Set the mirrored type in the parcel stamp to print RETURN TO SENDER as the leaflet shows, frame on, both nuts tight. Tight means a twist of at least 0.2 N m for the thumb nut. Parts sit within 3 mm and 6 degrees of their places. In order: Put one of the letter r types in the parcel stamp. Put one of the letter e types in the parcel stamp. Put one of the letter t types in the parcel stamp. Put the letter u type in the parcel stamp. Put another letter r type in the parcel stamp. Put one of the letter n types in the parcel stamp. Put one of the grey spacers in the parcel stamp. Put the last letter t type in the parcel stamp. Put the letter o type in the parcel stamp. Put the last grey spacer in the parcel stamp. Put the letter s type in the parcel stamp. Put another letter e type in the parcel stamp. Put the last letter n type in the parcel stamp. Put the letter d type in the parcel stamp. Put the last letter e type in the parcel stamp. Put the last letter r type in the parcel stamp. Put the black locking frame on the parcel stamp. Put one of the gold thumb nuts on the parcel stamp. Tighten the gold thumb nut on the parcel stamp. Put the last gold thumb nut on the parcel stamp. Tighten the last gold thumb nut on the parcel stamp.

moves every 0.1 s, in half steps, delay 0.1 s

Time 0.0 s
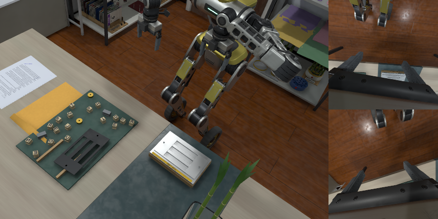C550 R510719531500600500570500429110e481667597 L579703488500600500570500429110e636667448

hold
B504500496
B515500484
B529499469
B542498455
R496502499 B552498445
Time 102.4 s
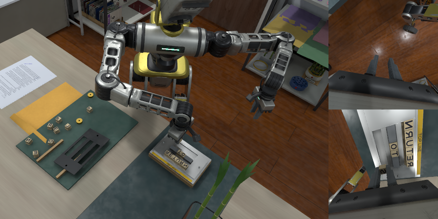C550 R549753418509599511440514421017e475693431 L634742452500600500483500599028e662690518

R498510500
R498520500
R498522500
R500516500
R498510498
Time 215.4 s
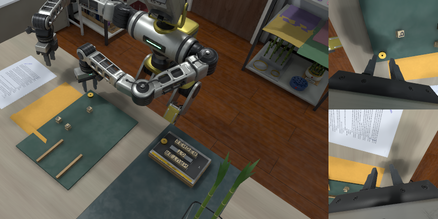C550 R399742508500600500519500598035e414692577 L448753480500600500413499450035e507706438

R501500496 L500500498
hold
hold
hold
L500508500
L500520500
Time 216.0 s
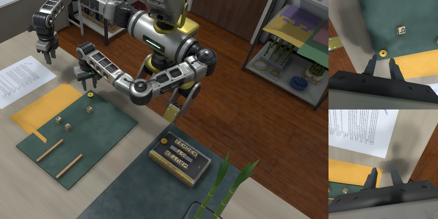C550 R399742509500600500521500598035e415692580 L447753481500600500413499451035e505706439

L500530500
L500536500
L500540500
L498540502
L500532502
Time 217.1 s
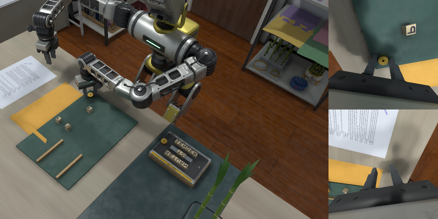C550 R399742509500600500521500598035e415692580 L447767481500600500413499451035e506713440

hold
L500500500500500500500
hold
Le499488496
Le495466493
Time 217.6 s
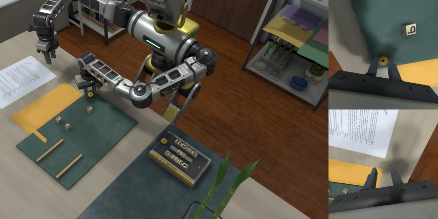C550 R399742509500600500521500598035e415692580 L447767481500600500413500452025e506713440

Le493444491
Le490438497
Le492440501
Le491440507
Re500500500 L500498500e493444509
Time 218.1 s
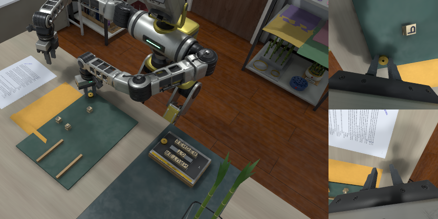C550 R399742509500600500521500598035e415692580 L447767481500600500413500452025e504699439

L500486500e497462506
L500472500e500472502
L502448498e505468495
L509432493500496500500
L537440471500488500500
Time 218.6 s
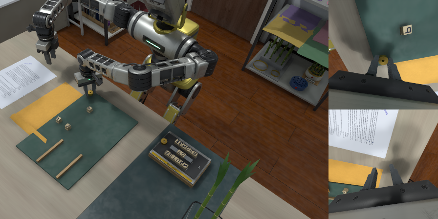C550 R399742509500600500521500598035e415692580 L447761481500600500413500452025e504688440

L564462453500480500500
L568480449502478500500
L561494456500480498500e547460456
L556500460500482498500e540410492
L564500453500480498500e544372517
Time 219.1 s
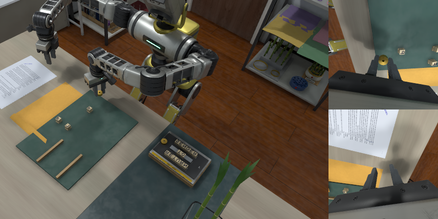C550 R399742509500600500521500598035e415692580 L461751471500600500421500438025e515677426

L580500439500474498500e557370527
L591498430500470500500e565392524
L595498429500470500500e568416516
L595498429500470500500e568438508
L595500429500468498500e569454500
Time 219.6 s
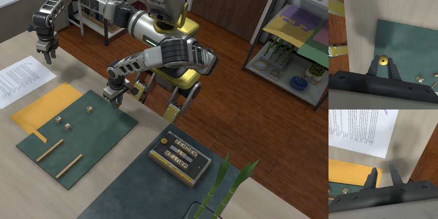C550 R399742509500600500521500598035e415692580 L483751454500600500439500421024e531647431

L595500429500468498500e572466494
L580498439500476498500e567480488
L543498468500488498500e538492489
L511500492e509498495
L500500500e498500500
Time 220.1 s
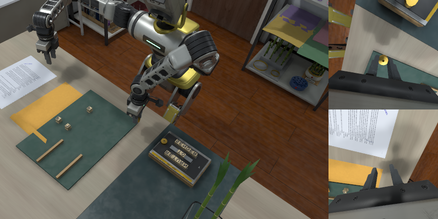C550 R399742509500600500521500598035e415692580 L505751439500600501459501409024e548639429

Le498500500
hold
L505500497500502500500e509504493
L514500490500508500500e525508481
L534500477500520502500e554520461
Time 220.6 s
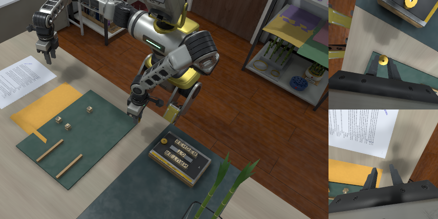C550 R399742510500600500521500598035e415692580 L505751438501600501458501409024e549639429

L554498459498532502500e593536443
L570498448498532500500e625556435
L579500441500522500500e643572446
L584500439500506500500e653584466
L586500438498490498500e647590487
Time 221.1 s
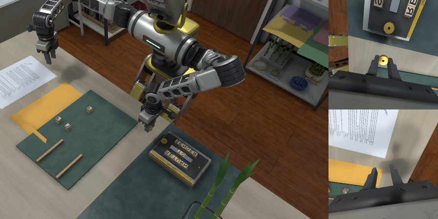C550 R399742509500600500521500598035e415692580 L520751427499600500439500421024e576651415

L586500436498476498500e640594508
L586500436498468498500e630600525
L586500438500460498500e612608537
L584500438500450500500e592608546
L586500438500442498500e578594550
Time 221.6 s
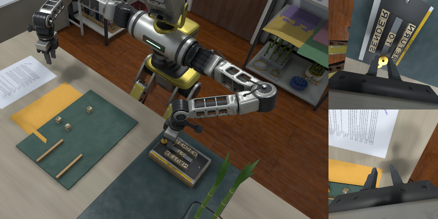C550 R399742509500600500521500598035e415692580 L543751410499600500458500409024e613679418

L588500436500436498500
L584500438498436498500
L577500443498440498500e529530535
L559508458500454498500e517512521
L532516476500476500500e509500509
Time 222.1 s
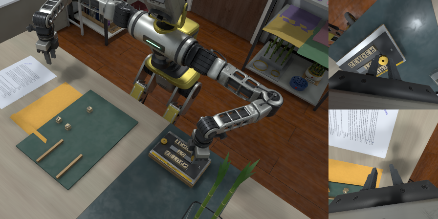C550 R399742509500600500521500598035e415692580 L566751394500600500513500401024e628697431

L509516491500492500500
L500508498
hold
hold
hold
L500506498
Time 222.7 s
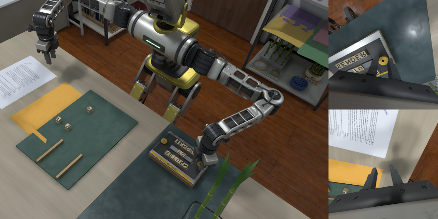C550 R399742509500600500521500598035e415692580 L570754391500600500524500403024e629697433

L502512498
L502514498
L500512500
hold
L500502500
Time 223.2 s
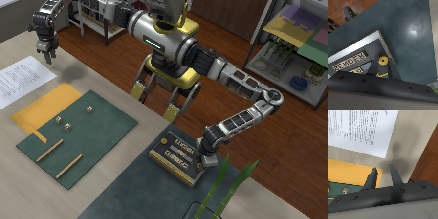C550 R399742509500600500521500598035e415692580 L570757390500600500524500403024e629697433

hold
hold
L500502500498548500500
L500502500498596500500
L500502500500614500500
L500502500500616500500
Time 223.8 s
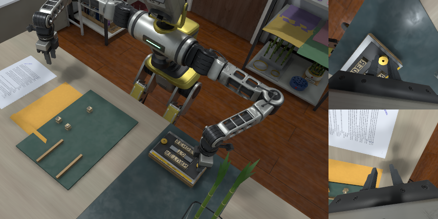C550 R399742509500600500521500598035e415692580 L570757390500600500478500402024e629697433

L500502500500618500500
L500502500500618500500e501504504
L500502500498616500500
L500502500498616500500
L500502500500616500500
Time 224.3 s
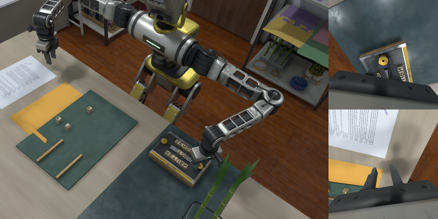C550 R399742509500600500521500598035e415692580 L570757390500600500403500475024e629697433

L500502500500616500500
L502502500500616500500
Re500498500 L502502500500616500500e502506502
L500502500500616500500
L500502500500618500500
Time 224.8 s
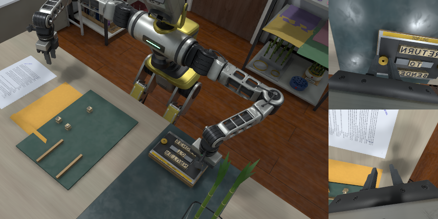C550 R399742509500600500521500598035e415692580 L570757390500600500433500575024e629697433

L500502500498618500500
L500502500498616500500
L500502500500616500500
L500502500500616500500
L500502500500616500500
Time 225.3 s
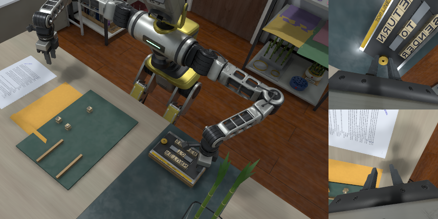C550 R399742509500600500521500598035e415692580 L570757390500600500536500593024e629696433

Re500498500 L500502500500616500500e500506500
L500502500500618500500
L500502500500618500500
L500502500498616500500
L500502500498616500500
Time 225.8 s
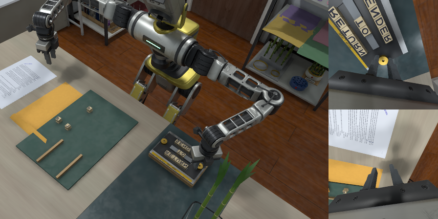C550 R399742509500600500521500598035e415692580 L570757390500600500600500510024e629697432

L500502500500616500500
L500502500500608500500
L500500500500568500500
L500500500500524500500
hold
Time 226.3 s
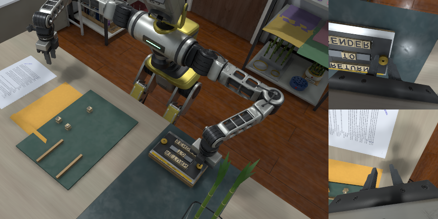C550 R399742509500600500521500598035e415692580 L570757390500600500573500432024e629696432

hold
L500502500500500500515
L500502500500500500510
hold
hold
L500498500500474500500
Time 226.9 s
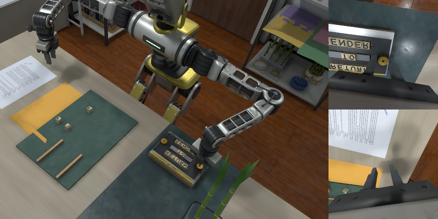C550 R399742509500600500521500598035e415692580 L570757390500600500573500432034e629696433

L500498500500428500500
L500500500500394500500
L500502500500384500500
L500500500500382500500
L500500500500382500500
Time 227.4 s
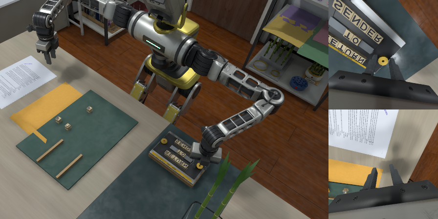C550 R399742509500600500521500598035e415692580 L570757390500600500600500494034e629696432

L500500500500382500500
L500500500500382502500
L500500500500384502500
L500500500502384500500e500504502
L500500500502382500500
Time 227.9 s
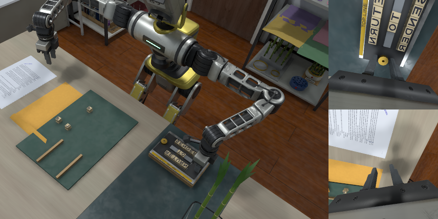C550 R399742509500600500521500598035e415692580 L570757390500600499550501586034e629695433

L500500500500382500500
L500500500500382500500
L500500500500382500500
L500500500500384500500
L500500500500384500500
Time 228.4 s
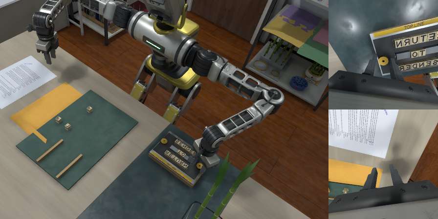C550 R399742509500600500521500598035e415692580 L570757390500600500445500583034e629696432

L500500500500382500500
Re500498500 L500500500500382500500e500506502
L500500500500384500500
L500500500500382502500
L500500500502382500500
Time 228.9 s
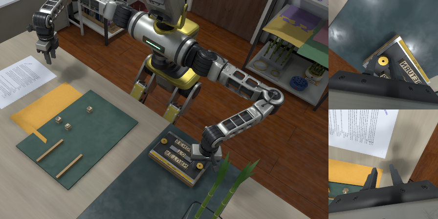C550 R399742509500600500521500598035e415692580 L570757390500600499401500489034e629696432

L500500500502382500500
L500500500500384500500
L500500500500384500500
L500500500500382500500
L500500500500382500500
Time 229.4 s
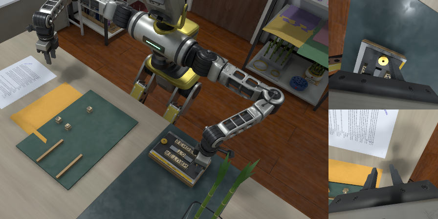C550 R399742509500600500521500598035e415692580 L570757390500600500466500406034e629696433

L500500500500410500500
L500500500500456500500
hold
hold
L500500500502500500486
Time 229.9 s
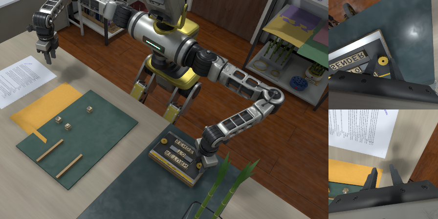C550 R399742509500600500521500598035e415692580 L570757390500600499529499404034e629695432

hold
hold
hold
L500500500498508500500
L500500500498550500500
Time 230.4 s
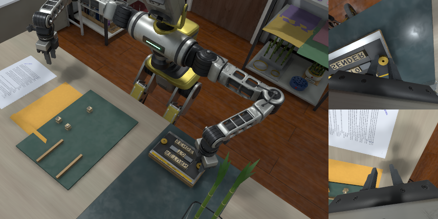C550 R399742509500600500521500598035e415692580 L570757390500600500529500404026e629695432

L500500500500594500500
L500500500500614500500
L500500500500618500500
L500500500500618500500
L500500500498618500500
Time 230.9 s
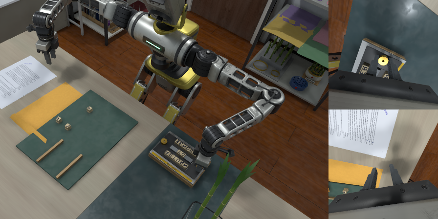C550 R399742509500600500521500598035e415692580 L570757390500600500451500413026e629695432

L500500500498618500500
L500500500500618500500
L500500500500616500500
L500500500500616500500
L500500500500618500500
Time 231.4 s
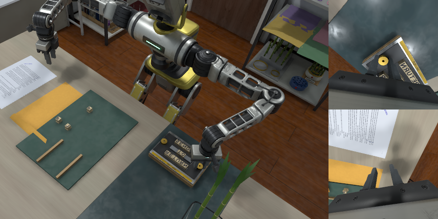C550 R399742509500600500521500598035e415692580 L570757390500600500400500505026e629695432

L500500500500618500500
L500500500498618500500e502506502
L500500500498618500500
L500500500500618500500
L500500500500618500500
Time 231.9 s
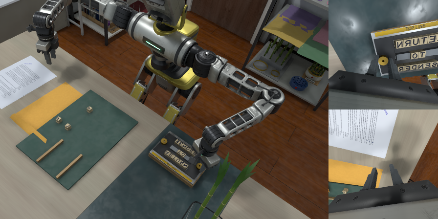C550 R399743510500600500521500598035e415693580 L570757390500600499460501592026e629695432

L500500500500618500500
L500500500500618500500
L500500500500618500500
L500500500500618500500
L500500500498618500500
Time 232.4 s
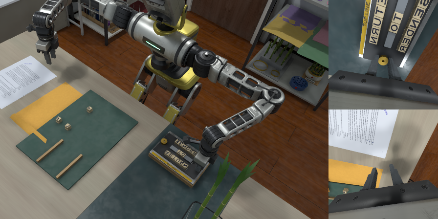C550 R399742509500600500521500598035e415693580 L570757390500600500564500577026e629695432

L500500500498618500500
L500500500500618500500
L500500500500618500500
L500500500500616500500
L500500500500608500500
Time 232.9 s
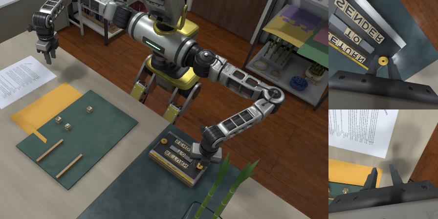C550 R399742509500600500521500598035e415693580 L570757390500600500597500476026e629694432

L500500500500568500500
L500500500498526500500
hold
L500500500500500500500
L500500500500500500515
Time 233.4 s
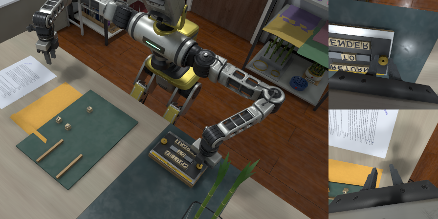C550 R399742509500600500521500598035e415693580 L570757390500600499572500431026e629694432

L500500500500500500508
L502500500500490500500
L502500500502450500500
L500500500502406500500
L498500500500386500500
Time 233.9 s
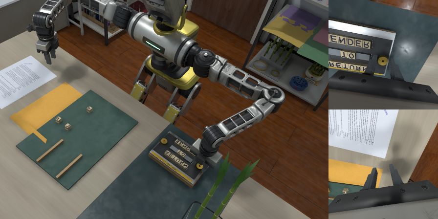C550 R399742509500600500521500598035e415693580 L571757390500600500582500443034e629694433

L500500500500384500500
L500500500500384500500
L500500500500382500500
L500500500500382500500
L500500500502382500500
